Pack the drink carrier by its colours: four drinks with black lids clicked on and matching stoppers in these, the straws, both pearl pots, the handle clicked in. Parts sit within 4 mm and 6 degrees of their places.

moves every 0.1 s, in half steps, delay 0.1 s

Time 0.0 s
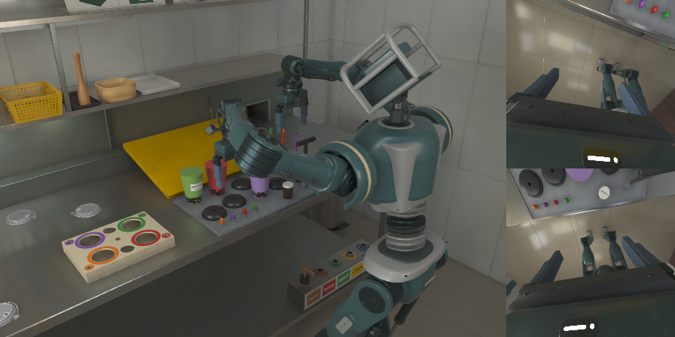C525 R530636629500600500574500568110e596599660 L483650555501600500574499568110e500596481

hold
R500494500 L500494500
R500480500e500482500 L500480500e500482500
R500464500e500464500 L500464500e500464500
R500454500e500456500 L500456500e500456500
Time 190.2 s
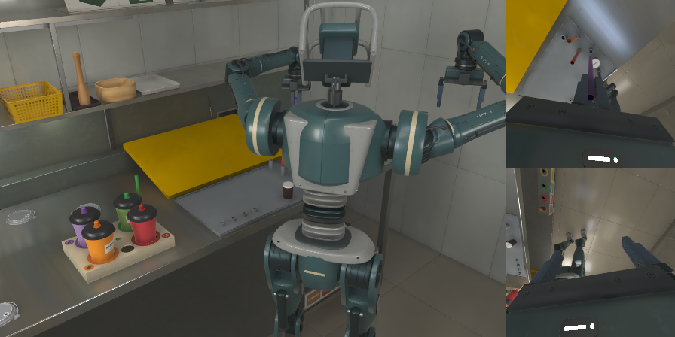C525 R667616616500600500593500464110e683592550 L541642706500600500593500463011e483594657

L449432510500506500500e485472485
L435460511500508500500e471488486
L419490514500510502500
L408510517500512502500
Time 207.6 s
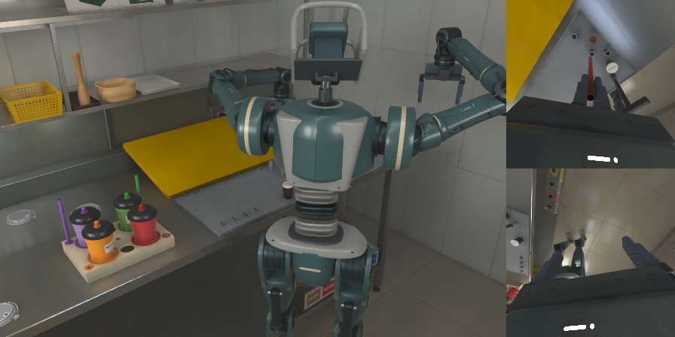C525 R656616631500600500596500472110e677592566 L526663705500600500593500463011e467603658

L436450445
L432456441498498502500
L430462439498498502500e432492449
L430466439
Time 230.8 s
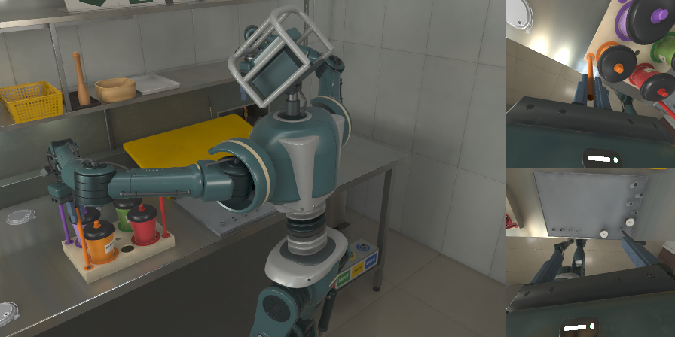C525 R498616663500600500559500581110e566592661 L369671537499600500560501580011e411609474

hold
L500504502
L502510502
L502514500
L500516500
L500516500
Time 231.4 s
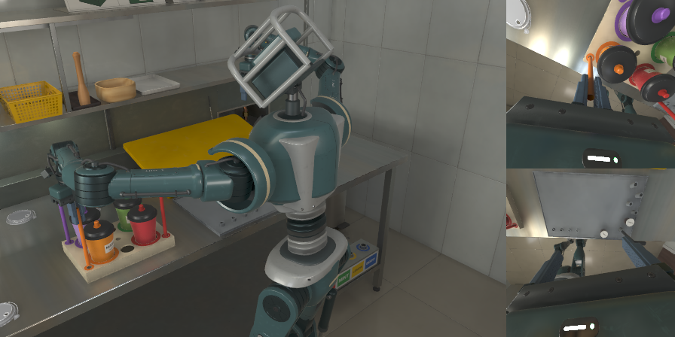C525 R498616663500600500559500581110e566592661 L369673537499600500559501580011e411609474

L500514500
L500508500
hold
L500500500
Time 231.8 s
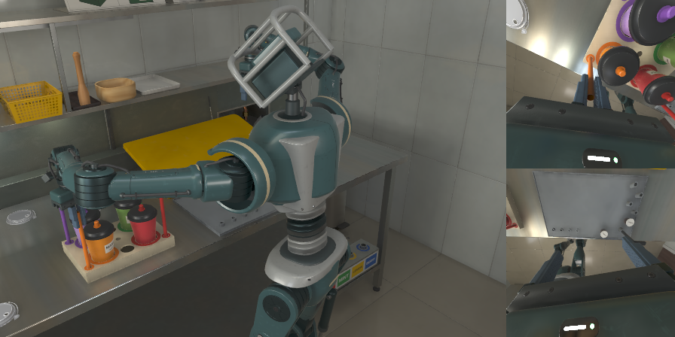C525 R498616663500600500559500581110e566592661 L369675537499600500560501580011e411611475

hold
L500502500
L500506500
L500514500
L500526500
L500532500
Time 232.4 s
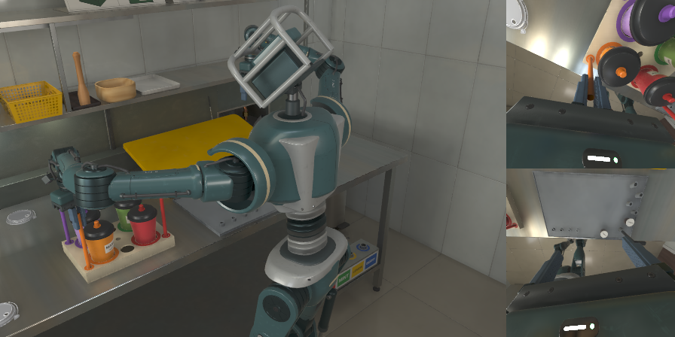C525 R498616663500600500559500581110e566592661 L369677537499600500560501580011e411611475

L500528500e498504506
L500518500
L498508500
L500504498498498500527
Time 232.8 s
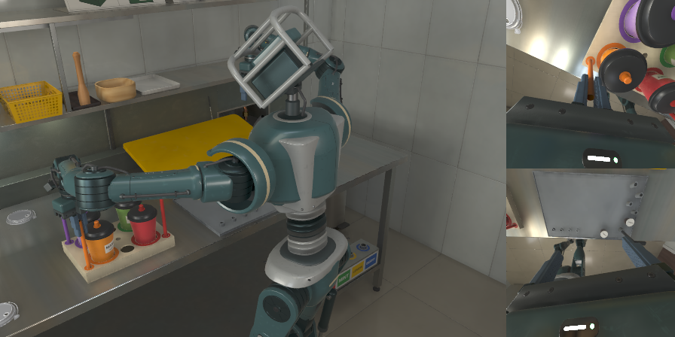C525 R498616663500600500559500581110e566593661 L369683537499600500560501580011e410612475

hold
L500500500500500500500
hold
hold
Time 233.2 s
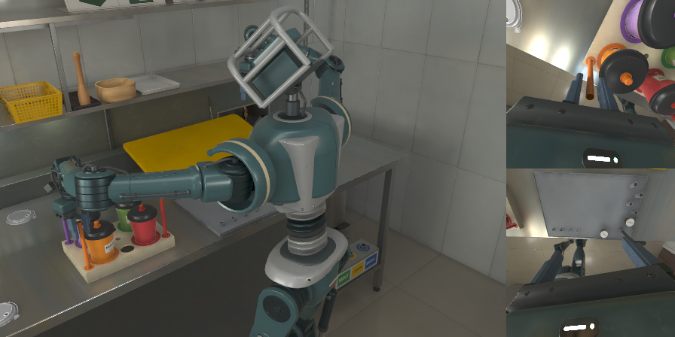C525 R498616663500600500559500581110e566592661 L369683537499600499559501581033e410613476

hold
L500498500
L500490500
L500478500
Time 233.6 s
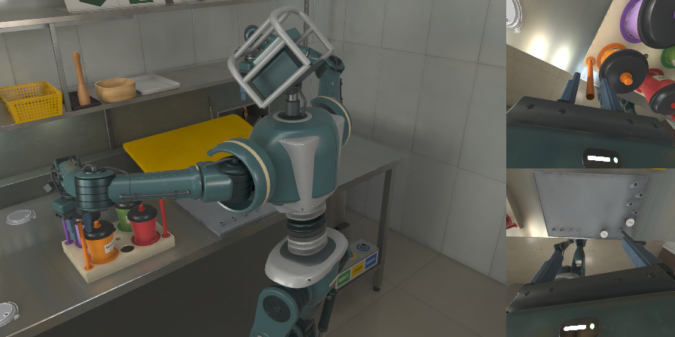C525 R498616663500600500559500581110e566592661 L369683537499600499559501581038e410613476

L500462500
L500446500
L502434500
L502434500
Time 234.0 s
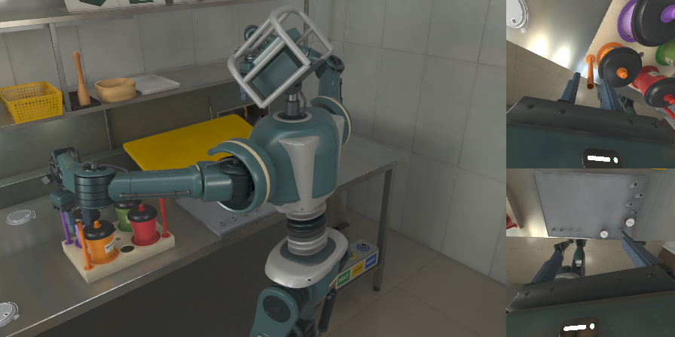C525 R498616663500600500559500581110e566592661 L369675537499600499559501581038e411610475

L508444507500502500500e504474500
L517456513
L534474525500504500500
L551490538500506500522
